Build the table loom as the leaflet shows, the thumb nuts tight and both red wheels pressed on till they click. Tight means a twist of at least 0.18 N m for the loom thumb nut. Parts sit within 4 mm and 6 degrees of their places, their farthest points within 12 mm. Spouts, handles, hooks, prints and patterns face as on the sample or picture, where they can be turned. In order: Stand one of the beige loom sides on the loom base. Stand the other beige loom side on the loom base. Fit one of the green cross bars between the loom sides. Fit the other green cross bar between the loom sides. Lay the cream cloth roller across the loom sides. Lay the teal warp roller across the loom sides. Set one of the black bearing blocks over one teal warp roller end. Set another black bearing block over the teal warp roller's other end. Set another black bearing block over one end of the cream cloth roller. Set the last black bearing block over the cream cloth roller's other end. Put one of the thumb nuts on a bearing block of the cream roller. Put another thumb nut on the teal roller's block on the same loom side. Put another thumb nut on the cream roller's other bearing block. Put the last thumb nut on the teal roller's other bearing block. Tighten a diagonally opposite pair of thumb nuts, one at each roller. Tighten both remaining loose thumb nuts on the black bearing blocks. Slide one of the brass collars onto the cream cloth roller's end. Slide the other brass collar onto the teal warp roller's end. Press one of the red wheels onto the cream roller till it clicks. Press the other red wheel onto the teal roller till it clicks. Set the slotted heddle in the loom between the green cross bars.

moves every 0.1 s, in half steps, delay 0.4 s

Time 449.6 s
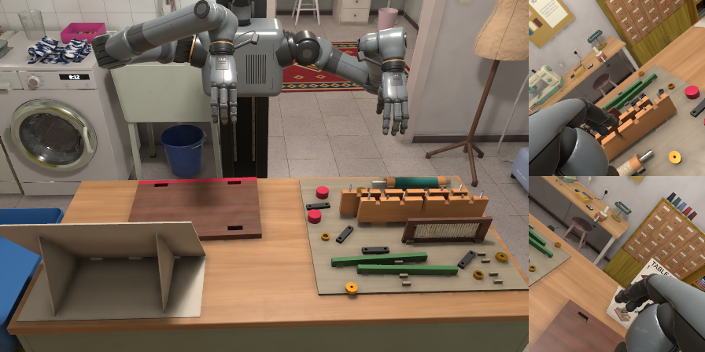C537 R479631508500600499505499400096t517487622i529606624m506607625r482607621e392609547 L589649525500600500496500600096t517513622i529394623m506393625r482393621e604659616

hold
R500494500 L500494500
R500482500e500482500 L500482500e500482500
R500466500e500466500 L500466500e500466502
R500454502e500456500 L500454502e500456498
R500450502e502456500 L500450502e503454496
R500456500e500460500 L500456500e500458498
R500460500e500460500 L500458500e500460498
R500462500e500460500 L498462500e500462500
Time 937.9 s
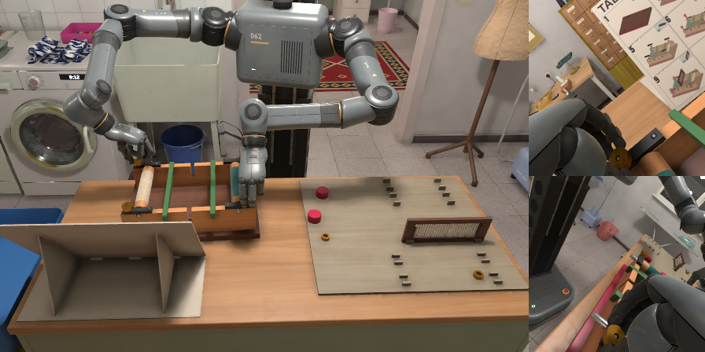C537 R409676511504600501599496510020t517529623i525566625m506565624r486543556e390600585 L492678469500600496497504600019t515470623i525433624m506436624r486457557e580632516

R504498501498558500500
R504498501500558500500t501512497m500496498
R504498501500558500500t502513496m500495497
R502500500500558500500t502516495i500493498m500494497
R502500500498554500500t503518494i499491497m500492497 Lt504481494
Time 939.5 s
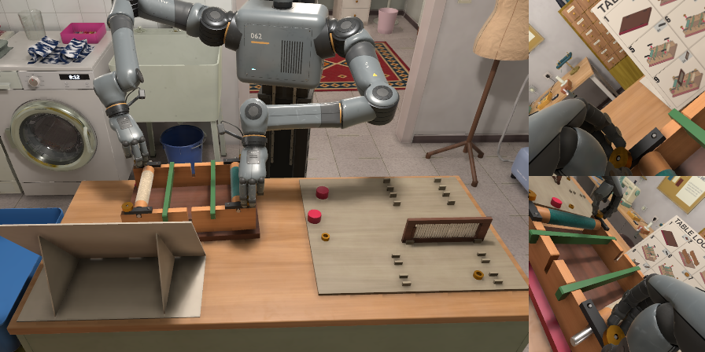C537 R410676511503600496555495416021t516528623i525565624m506565624r486543556e389590611 L492678469500600496497504600019t517470623i525433624m506436624r486457557e580632516

R498498498500412498500i500504500r500499505 Lt503486496i499510497m500505498r500500499
R496502499500402498500t500496500r500497506 Lt503487496m500504498
R496500501500396500500t500498500r500498507 Li499509498m500504499
R496500499502394500500i500501500r500499505e516534403
R496500497502394500500r500500504
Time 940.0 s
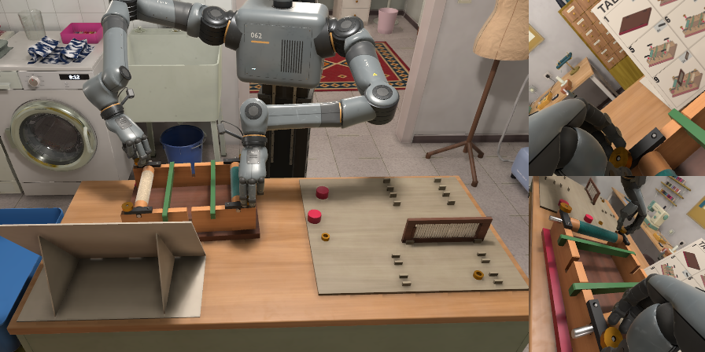C537 R410675510503600497580496440028t517524623i526569624m506569624r486543556e389592605 L492678469500600496497504600019t516470623i525433624m506437624r486457557e580632516

R498498498502394500500t500501500
R498500500502394502500e530520424
R498504498502394502500r500500501
R498504498502418502500
R500502500502460502500
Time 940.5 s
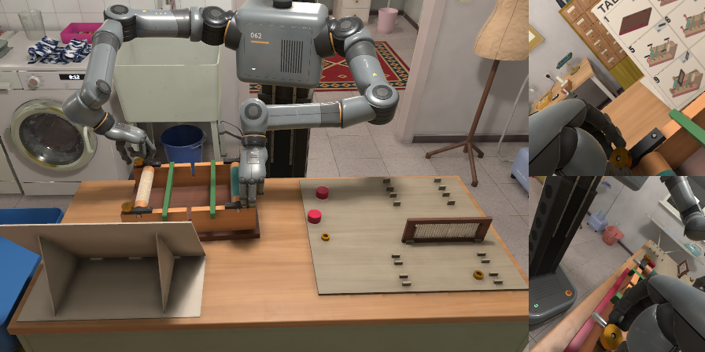C537 R409675510504600500595496531034t517521623i526572624m506572624r487540565e391601581 L492678469500600496497504600020t517470623i525433625m506436624r486457556e580632516

Lt503486496i499511497m500505498
Lt504483495i499512496m500506497
R500500500500500500500 L500500500t504481494i499513496m500507497
R500498500 Lt504480494m500508497
Lt504479493i499513496
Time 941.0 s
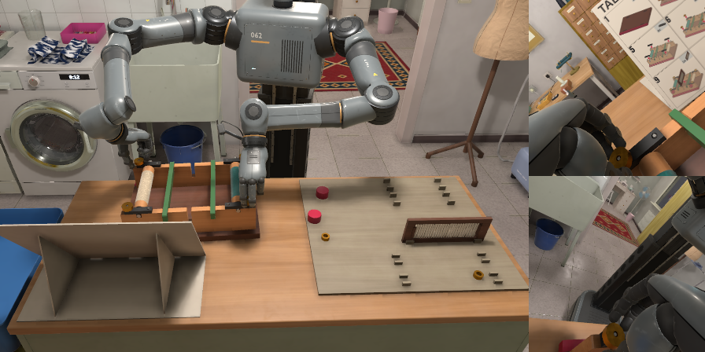C537 R409676509502600503546496589034t517522623i526572624m506572624r487540567e397605568 L492678468500600496497504600020t517470623i525433625m506436624r486457556e580632516

Li499514496
Rt500503500i500498500m500498500
R500500502500502500500t500505500i500496500m500496500
R500502502500504500500
R500500502500508500500t500504500i500496500m500496500e500492502
R500500502500516500500t500504500i500496500m500501500 Lt504481494i499513496m500507497
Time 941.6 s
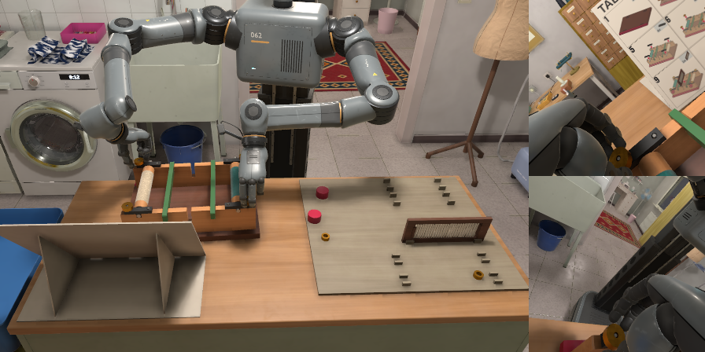C537 R409676510502600503545496589033t517522623i526572624m506572624r487540567e397605568 L492678468500600496497504600019t517470623i525433624m506437624r486457556e580632516

R500500502500532502500i500496500
R500500502500550500500i500499500m500499500
R500500502498558500500t501508498i500497499m500494499r500501498
R502500502498558500500i500497499r500500497
R502500502500558500500t501510497i500495499m500494498
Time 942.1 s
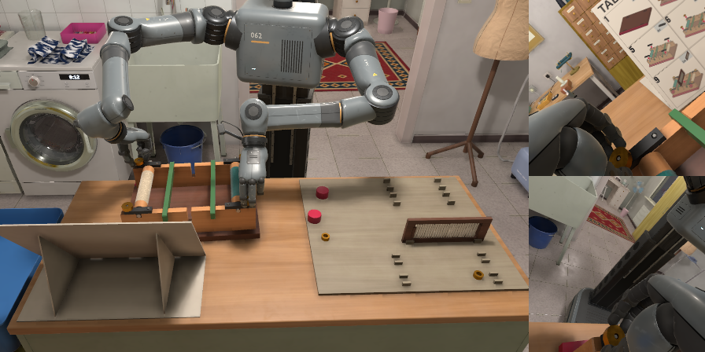C537 R409676510502600503554496584023t517528624i525567625m506569624r487540567e397604569 L492678468500600496497504600019t517470623i525433624m506437624r486457556e580632516

R502500502500558500500t501512496i500495499m500494498r500500497e485482542
R502500502500558498500t501513496i500494499m500493498r500500497
R502498502498558498500t501514496i499493498m500492498
R502498502498558500500r500500497
R502500500500558500500
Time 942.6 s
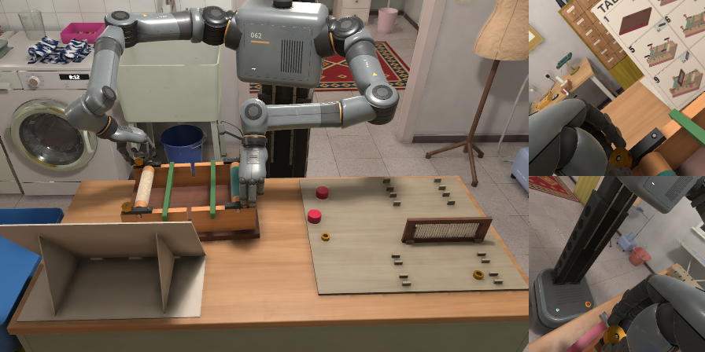C537 R409676511503600502590497543020t517530623i525565624m506568624r487540564e392603577 L492678468500600496497504600019t517470623i525433624m506437624r486457556e580632516

R502500500500558500500
R502498500498558500500r500501497
R502500500498558500500
R502500500500558500500
R504498499500558500500 Lm500506498
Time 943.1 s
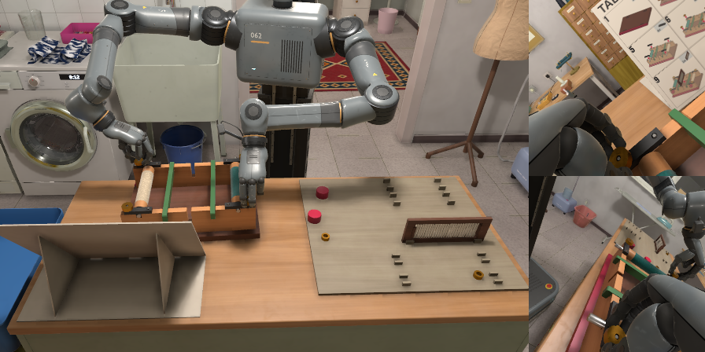C537 R409676511504600500600496494019t517530623i525564624m506567624r487540560e389598591 L492678468500600496497504600019t517470623i525433624m506437624r486457556e580632516

R504498499500558500500m500492497r500501499
R500500500500560502500
R500502500498556502500
R500500500498534500500
hold
